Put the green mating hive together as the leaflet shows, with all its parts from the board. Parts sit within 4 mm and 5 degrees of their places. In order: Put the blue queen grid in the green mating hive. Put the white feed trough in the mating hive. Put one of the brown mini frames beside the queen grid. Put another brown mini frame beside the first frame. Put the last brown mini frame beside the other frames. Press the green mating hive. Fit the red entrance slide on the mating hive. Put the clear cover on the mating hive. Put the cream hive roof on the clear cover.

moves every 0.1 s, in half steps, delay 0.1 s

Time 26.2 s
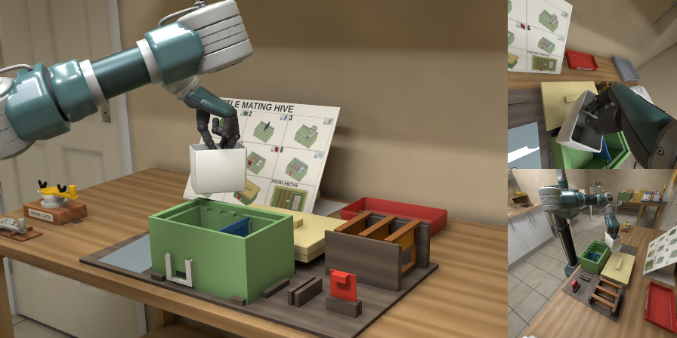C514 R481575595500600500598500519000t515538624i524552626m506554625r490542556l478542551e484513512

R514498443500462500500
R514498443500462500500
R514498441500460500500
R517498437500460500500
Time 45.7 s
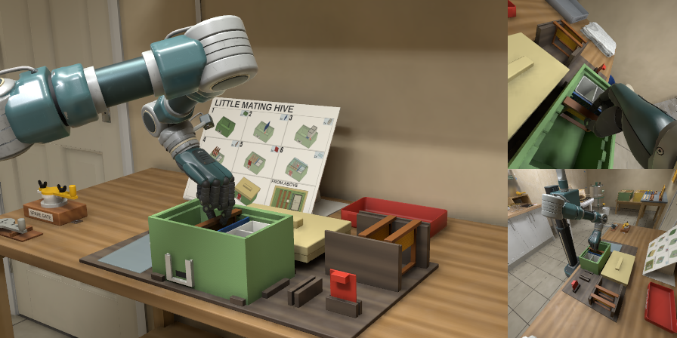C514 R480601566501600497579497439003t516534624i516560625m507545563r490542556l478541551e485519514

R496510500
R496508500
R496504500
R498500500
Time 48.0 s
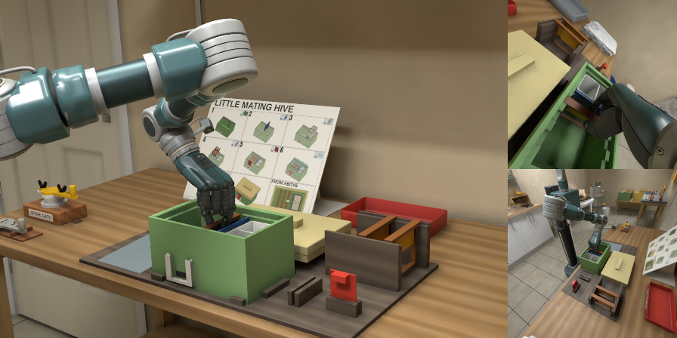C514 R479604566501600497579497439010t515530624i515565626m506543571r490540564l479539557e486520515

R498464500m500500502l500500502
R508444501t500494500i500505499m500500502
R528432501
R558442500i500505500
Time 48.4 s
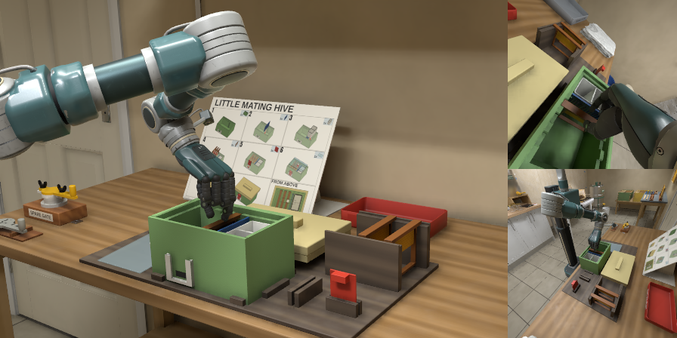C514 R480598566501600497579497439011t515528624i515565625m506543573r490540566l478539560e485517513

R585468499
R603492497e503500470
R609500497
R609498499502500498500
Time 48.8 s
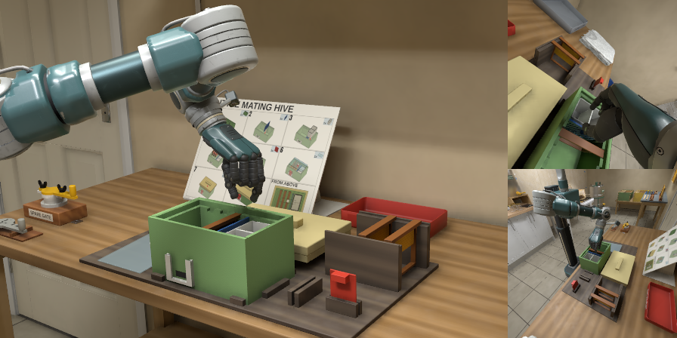C514 R496590566500600497579498439018t515524624i515570625m506543574r490540566l478539560e486515506

R607500497
R607500497
R609500497502500498500e506526499
R609500499502500500500e505528507
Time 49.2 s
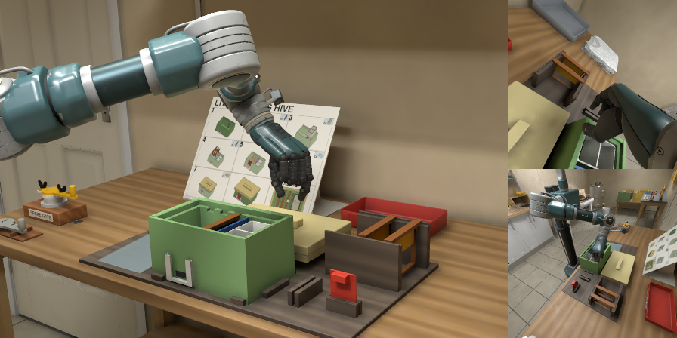C514 R518590565500600498579498438018t515524624i515570625m506543574r490540566l478539560e486517503

R609500497
R607502499
R605510499502500498500
R593526500
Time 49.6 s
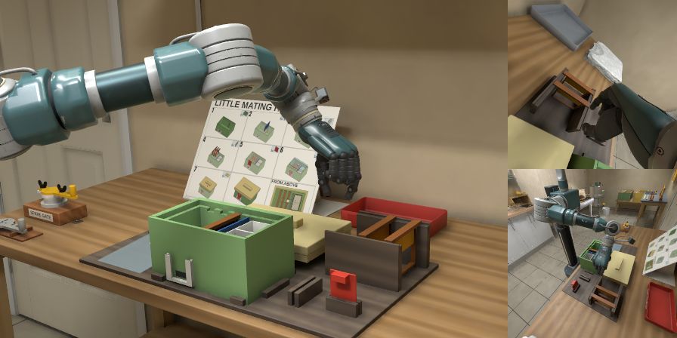C514 R541590564499600498579500438018t515524624i515570625m506543574r490540566l478539560e487522506

R570544499
R542552500
R518546502
R502532500
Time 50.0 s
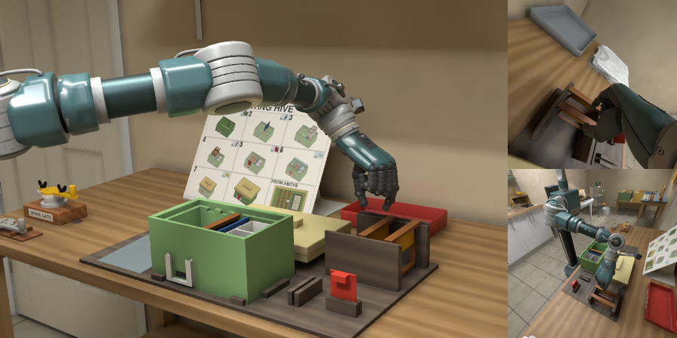C514 R556598564499600499579500438018t515524624i515570625m506543574r490540566l478539560e487529514

R496516500
hold
R496500500
hold
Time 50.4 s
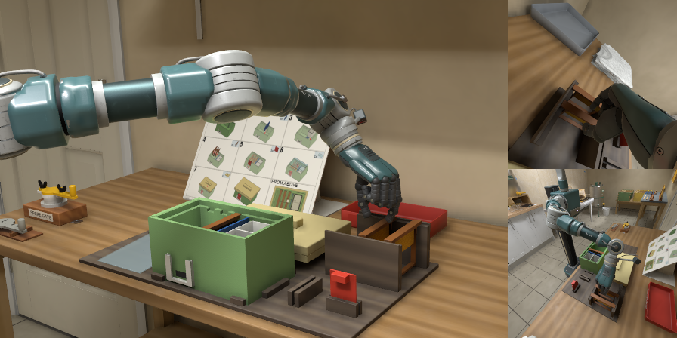C514 R557602564500600499579500438018t515524624i515570625m506543574r490540566l478539560e487532515

hold
hold
R496500500
R496504498e499500510
R496506496
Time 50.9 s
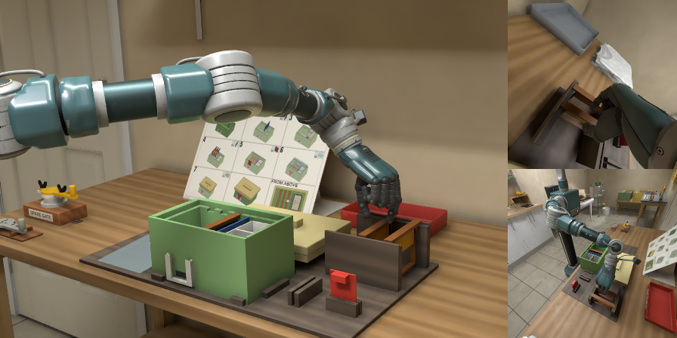C514 R557603564500600499579500438018t515524624i515570625m506543574r490540566l478539560e487532515

R498506496
R496508496502500500500
R496508498
R496508500
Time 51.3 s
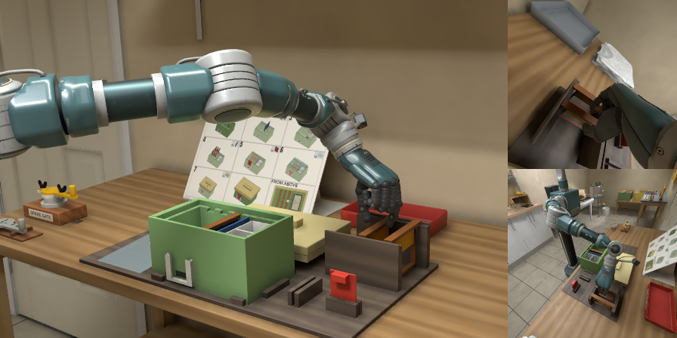C514 R557604564500600500579500439018t515524624i515570625m506543574r490540566l478539560e487532515

R498508500
R496508500t500501500i500499500
R496506500t500505499i500494499m500500499r500500499l501500499
R496504500t500502500i500498500m500501500r499500500l501500500
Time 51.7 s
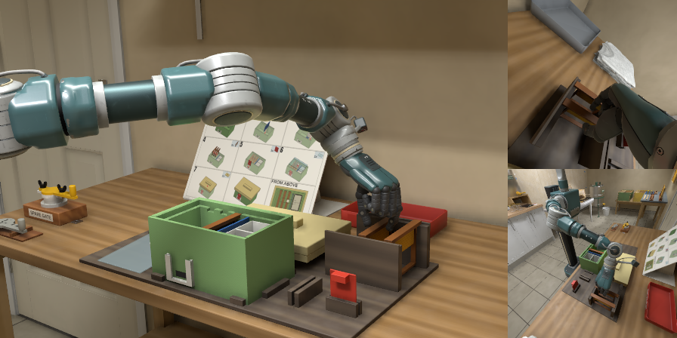C514 R557607564500600500579500439017t515524624i515570625m506543574r490540566l478539560e487533515

Rt500501500i500498500
R496500500t500505499i500495499m500500499r500500499l500500499
Rt500503500i500496500m500500501r501500500l500499500
Ri500496500l500500501
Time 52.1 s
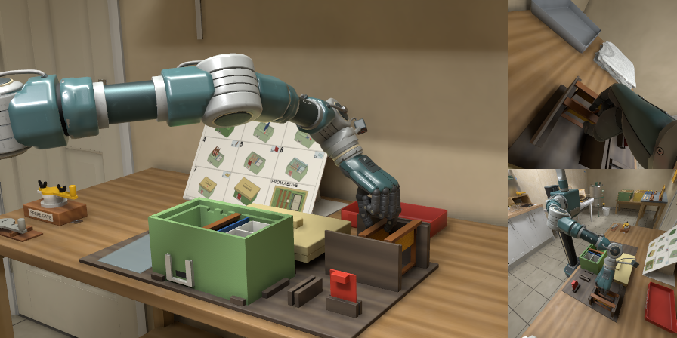C514 R557607564500600500579500439011t515528623i515565625m507544573r490540565l479539559e487533516

Rt500501501i500497501r500500501l500500501
Rt500502501i501496501
Rt500503500i501495500
Rt500504500i501493500
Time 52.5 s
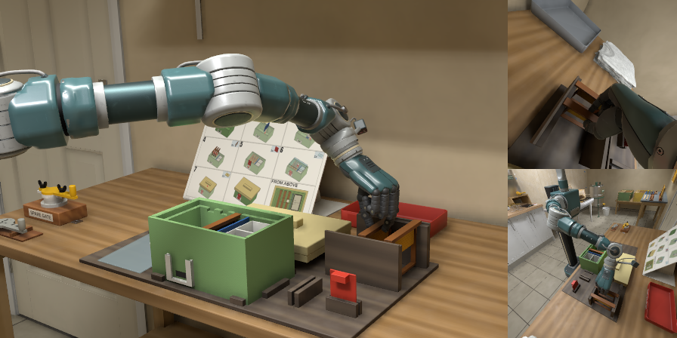C514 R557607564500600500579500439007t515530624i516561626m507544575r490540566l479539560e487533516

Rt500501500i500496500
Rt500505499i500494498m500500499r500500499l500500499
Rt500510497i501491496m500500497r500500497l501500497
Rt501513496i502489495
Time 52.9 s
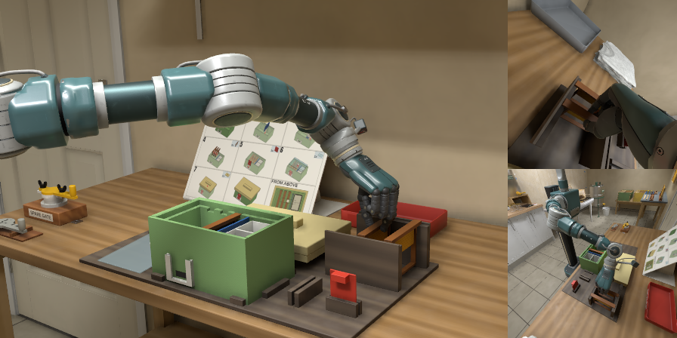C514 R557607564500600500579500439005t515531625i516558626m507544574r490540566l478539560e487533516

Rm500500497r500500497l501501497
Ri502488496m500500497r500500497l501500497
Rt501512497m500500497r500500497
Rm500500497r500500497l500500498
hold
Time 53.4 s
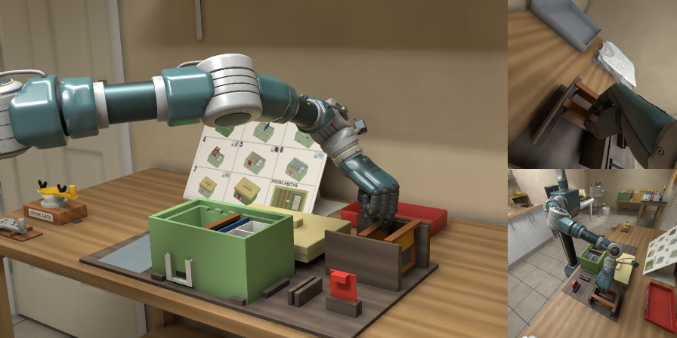C514 R557607564500600500579500439004t515532624i516558626m507544570r490540561l479539555e487533516

Rm500500497r500501497l500500498
R496486498
R496466498m500500497l500501498
R498438500
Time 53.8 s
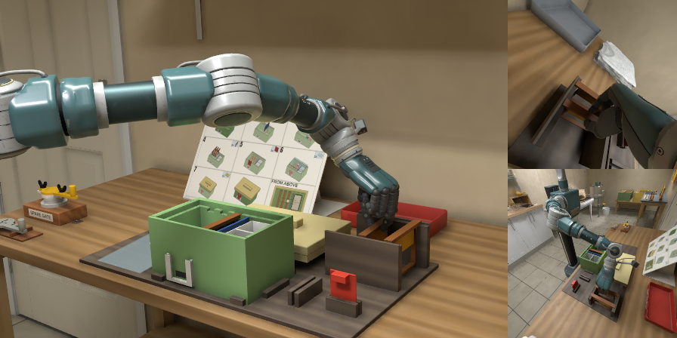C514 R557607564500600500579500439004t515532624i516558626m507544567r491540558l479539553e487533515

R498414500m500500497r499501499
R496396502
R494388499m500501498l500501499e495454493
R478394500r500501499e493448489
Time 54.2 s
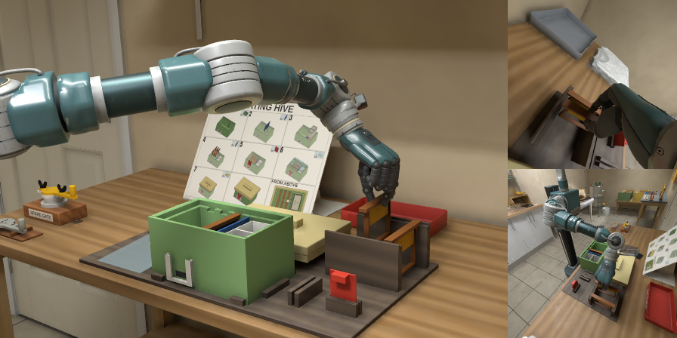C514 R557592564500600500579500438004t515532624i516558626m507544564r490541557l478540552e487527512

R449412503
R419440506
R397472507
R387492506498502500500
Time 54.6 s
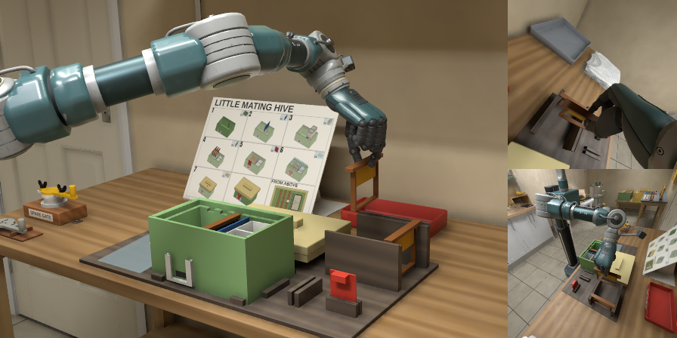C514 R549574564500600500579500439005t515532624i516558626m507545563r490542556l478541551e486517507

R383500508e498488478
R382500510500502500500e497488486
R381502508e497488492
R381500508e496488498
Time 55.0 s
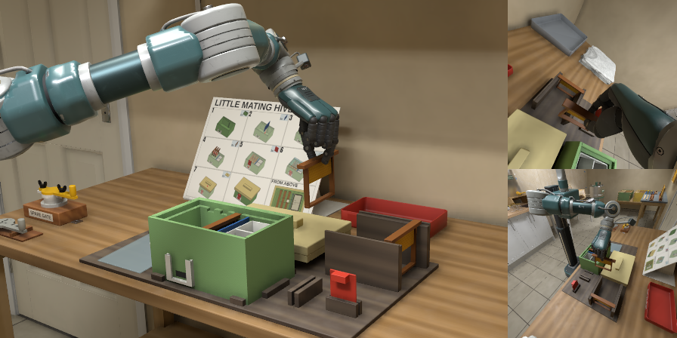C514 R527573566501600500578499438005t515532624i516558626m507545563r490542556l478541551e486514501

R383500508500502502500
R382500510
R383502508
R382502510e491480531
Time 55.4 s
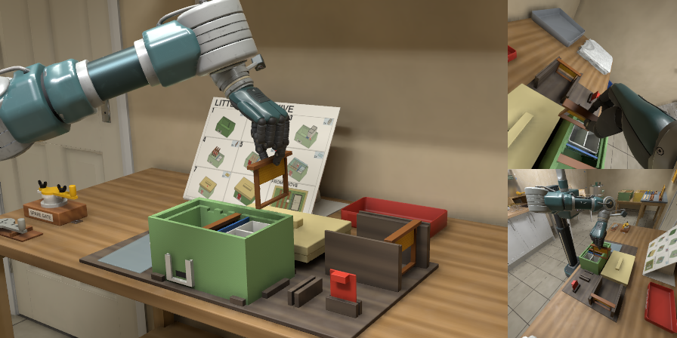C514 R504573568501600500578499437005t515532624i516558626m507545563r490542556l478541551e485511502

R383502508498502502500e483466543
R391516509e485474547
R409542507e493500546
R437568505e499522544
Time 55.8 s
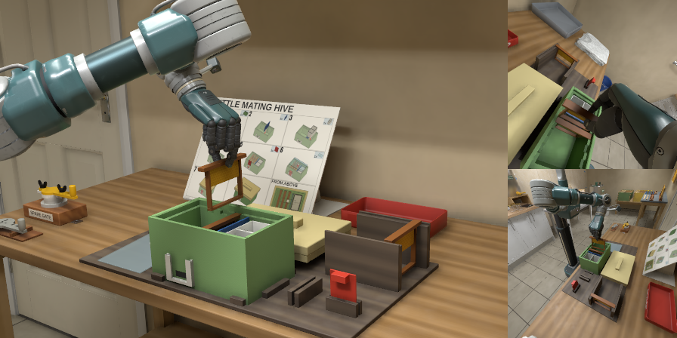C514 R481574569501600499577499437005t515532624i516558626m507545563r490542556l478541551e482506509

R470582503e507534531
R490578501e508536521
R496564498e506532515
R496542500e505522511
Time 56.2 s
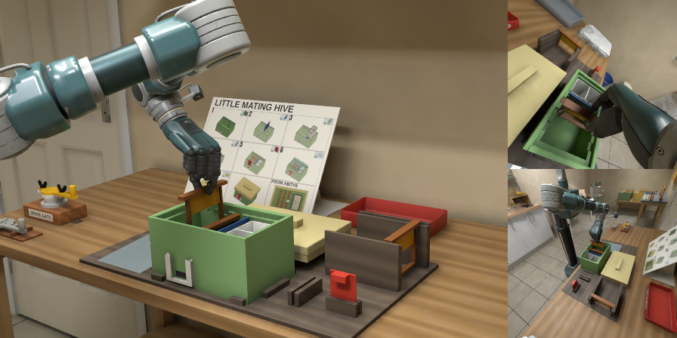C514 R474589570500600499577499436005t515532624i516558626m507545563r490542556l478541551e483512517

R496524500
R498510500
R496506500
R496504500
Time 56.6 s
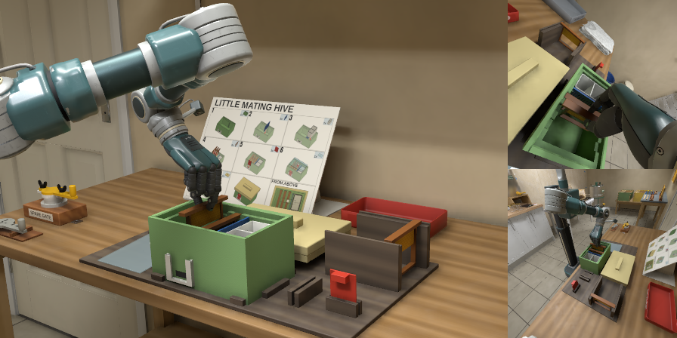C514 R474595570500600499577499436005t515532624i516558626m507545563r490542556l478541551e483515518

hold
R498500500
Rt502512496r500501500
hold
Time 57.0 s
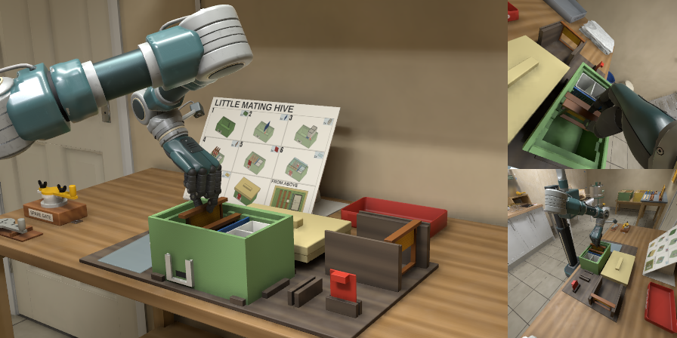C514 R474596570500600499577499436005t515532624i516558626m507545563r490542556l478541551e483515519

hold
R498500502
R498504504502502500500
R497508506502502502500
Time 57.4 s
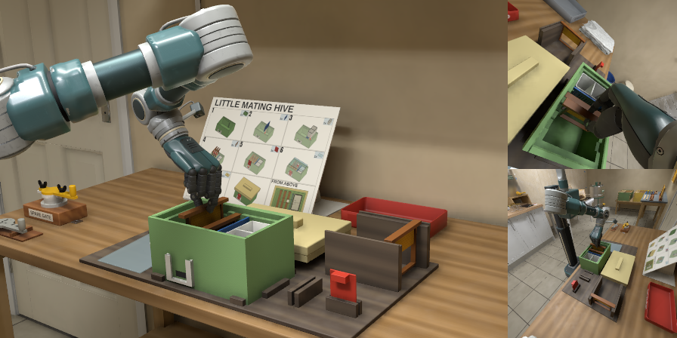C514 R474596570500600499577499436004t515532624i516558626m507545563r490543556l478541551e483515519

R497508506
R496508502
R496510500
R496510500
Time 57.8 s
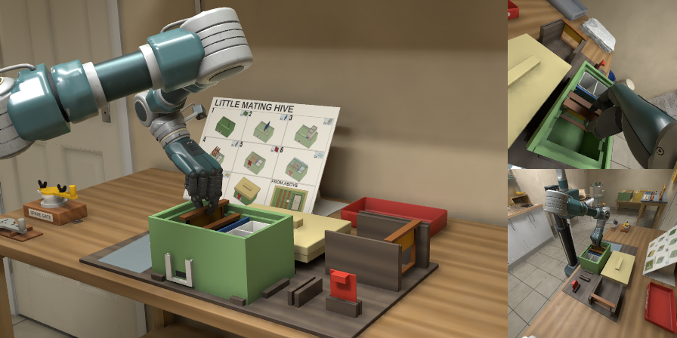C514 R474598571499600500577501436004t515532624i516558626m507545563r490543556l478541551e484516519

R498510500
R496510500
R496510500
R496510500
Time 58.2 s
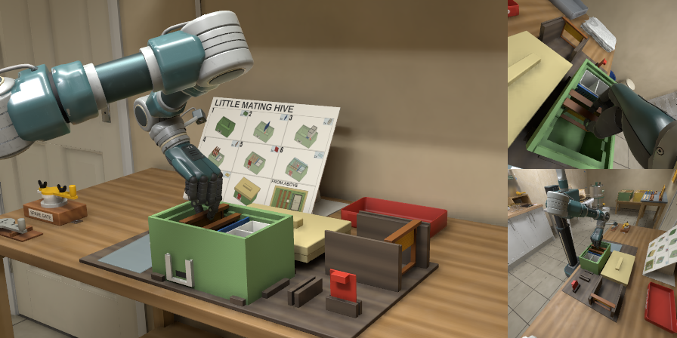C514 R474600571499600500577501436004t515532624i516558626m507545563r490543556l478541551e484518520

R498510500
R498510500
R498508500
R498508500
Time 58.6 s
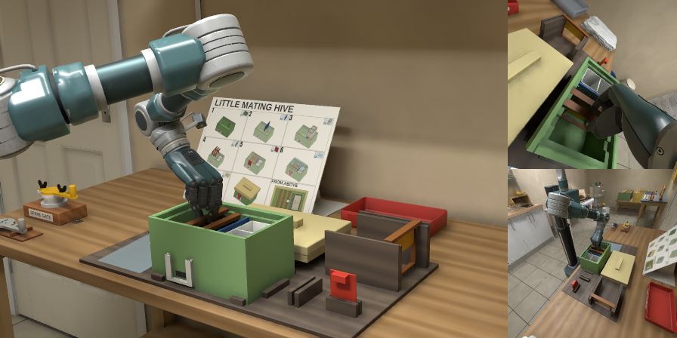C514 R474603571499600500577501436004t515532624i516558626m507545563r490543556l478541551e484519521

R498506500
hold
hold
R496500500t501507498i501493498
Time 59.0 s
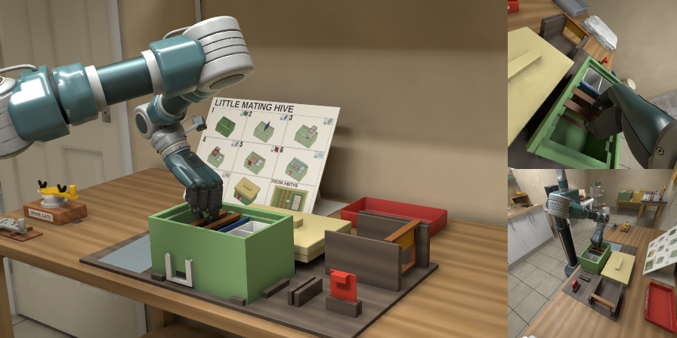C514 R474604571499600500577501436005t515532624i516559626m507545563r490543556l478541551e484520521

Rt500501500i500499500
Rt500499500i500501500
R496500502t500498500i500501500
Rt500498500i500502500
Rt500498500i499502500
Rt500498500i499503500
Rt500499500i499503500m500500501r500500501l500500501
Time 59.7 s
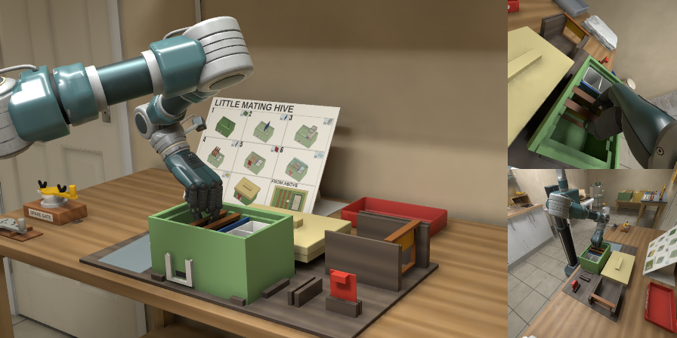C514 R473604571499600500577501436009t515529624i515561626m507545563r490543556l478541551e484520521

Rt500501500i500503500m500500502r500499502
Rt500501500
Rm500499501l500499501
hold
Ri499502500
Ri499503499
hold
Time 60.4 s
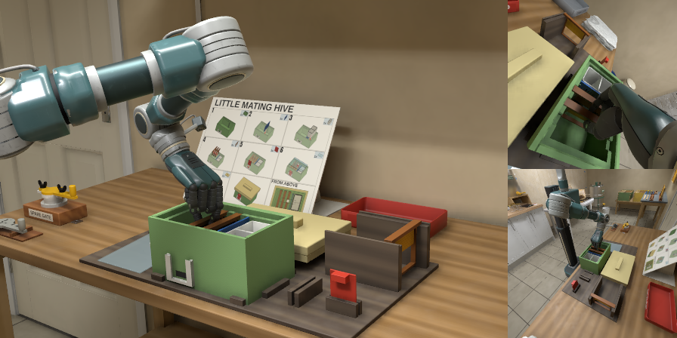C514 R473604571499600500577501436010t515529624i515564626m507544565r490542558l478540553e484520521

hold
hold
R498476498
R500454498t500495500i499507501m500500502r500500502l501500502e497474486
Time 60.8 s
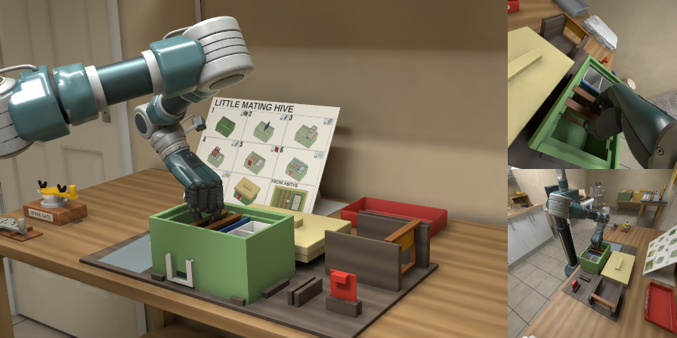C514 R473604571499600500577501436010t515529624i515565625m507544565r490542558l478540553e484520521

R514432497i500506501m499500504r500500503l501499504e497462474
R535432494t500495500i500503500r500500504
R565450491m500500503r500500503l501499504
R588480485i500499500m500500502
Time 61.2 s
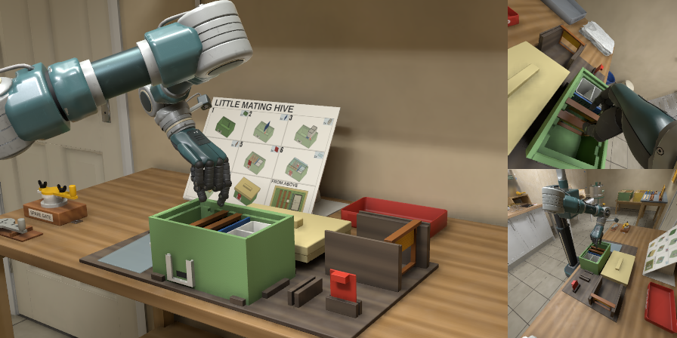C514 R478591571499600500577501436018t515524624i515571625m506544568r490542562l478539556e484513516

R602498483m500500502r500500502l500500502
R604500485500498498500m500500502r500500502l500500502
R602498485m500500502l500500501e506506466
R602498483m500500502r500499501e503502472
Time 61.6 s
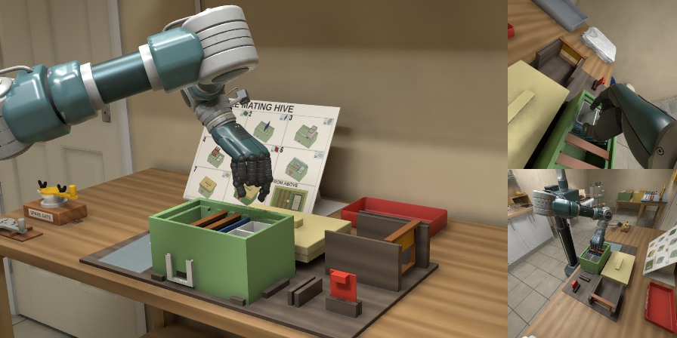C514 R499590567499600500577501436018t515524624i515571625m506544570r490542564l479539559e486515506

R602498485500498498500m500500502r500499501
R602500485m500500502e508526483
R602500485m500500502r500499501e510536485
R604500483m500500502e507528493
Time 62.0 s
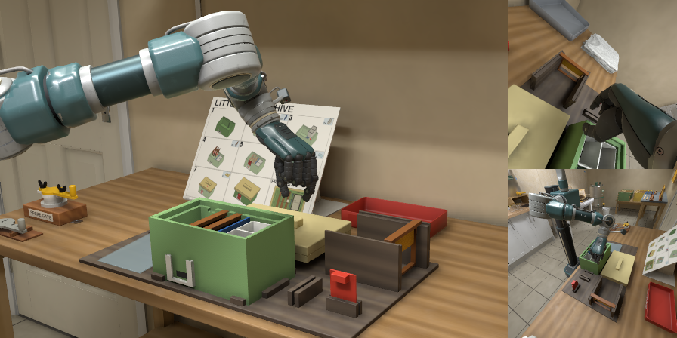C514 R521590564499600500578501437018t515524624i515570625m506544573r490541565l479539559e487517502

R604500483500498498500e504518504
R602498485e503522510
R602498487e504532519
R602500485e503528530
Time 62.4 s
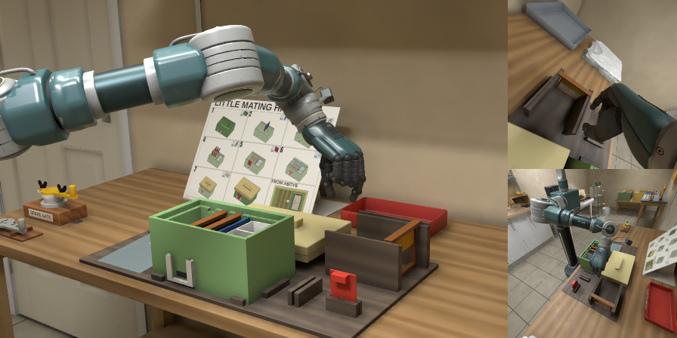C514 R542590560499600499578501438018t515524624i515570625m507543574r490540566l479539559e488521502

R600508484500498498500
R594518486
R573536490
R551550495
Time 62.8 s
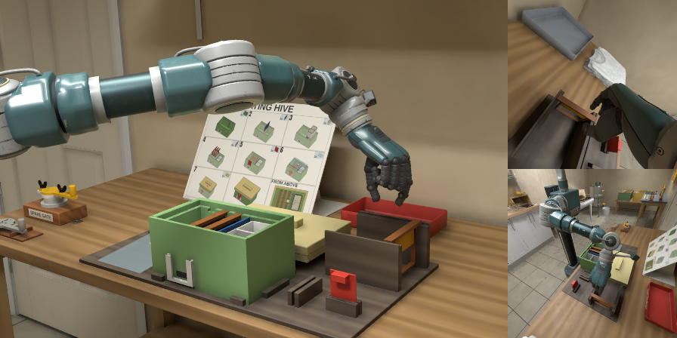C514 R562593557499600499579500438018t515524624i515570625m507543574r490540566l479539559e488527509

R524550499
R508538501
R498520500
R496508500
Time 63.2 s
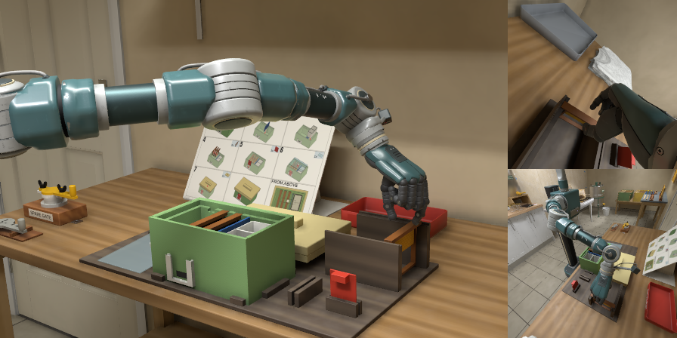C514 R568602556499600499579500438018t515524624i515570625m507543574r490540566l479539559e487535515

hold
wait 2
R494500499
R494504497502500498500
R495508493
